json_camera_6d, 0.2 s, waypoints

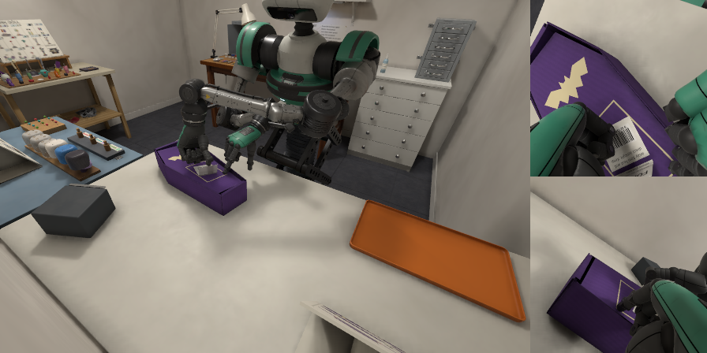R -90 -26 755, -28 89 36, -67 9 -74, 65, tips 15 -12 123, 18 92 128, 6 44 74, -10 41 66, -21 39 59. L -181 -24 718, 25 97 6, 56 -10 -82, 12, tips 17 -14 107, 21 -42 63, 5 -40 64, -10 -40 66, -21 -39 60. Base. Camera 1272, 3 -81 -59
{"right": {"position": [-0.090, -0.026, 0.755], "rotation": [0.694, 0.442, -0.569, -0.665, 0.090, -0.741], "gripper": 0.065, "thumb": [0.015, -0.012, 0.123], "index": [0.018, 0.092, 0.128], "middle": [0.006, 0.044, 0.074], "ring": [-0.010, 0.041, 0.066], "little": [-0.021, 0.039, 0.059]}, "left": {"position": [-0.181, -0.024, 0.718], "rotation": [0.790, -0.242, 0.564, 0.559, -0.095, -0.824], "gripper": 0.012, "thumb": [0.017, -0.014, 0.107], "index": [0.021, -0.042, 0.063], "middle": [0.005, -0.040, 0.064], "ring": [-0.010, -0.040, 0.066], "little": [-0.021, -0.039, 0.060]}, "base": [0.000, 0.000, 0.000]}

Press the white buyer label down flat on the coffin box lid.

{"right": {"position": [-0.097, -0.022, 0.751], "rotation": [0.696, 0.442, -0.566, -0.666, 0.103, -0.738], "gripper": 0.065, "thumb": [0.015, -0.013, 0.123], "index": [0.017, 0.093, 0.127], "middle": [0.006, 0.044, 0.074], "ring": [-0.010, 0.041, 0.065], "little": [-0.022, 0.039, 0.059]}, "left": {"position": [-0.181, -0.018, 0.721], "rotation": [0.790, -0.248, 0.560, 0.558, -0.087, -0.825], "gripper": 0.010, "thumb": [0.016, -0.016, 0.107], "index": [0.021, -0.042, 0.063], "middle": [0.005, -0.040, 0.064], "ring": [-0.010, -0.040, 0.066], "little": [-0.021, -0.039, 0.060]}, "base": [0.000, 0.000, 0.000]}
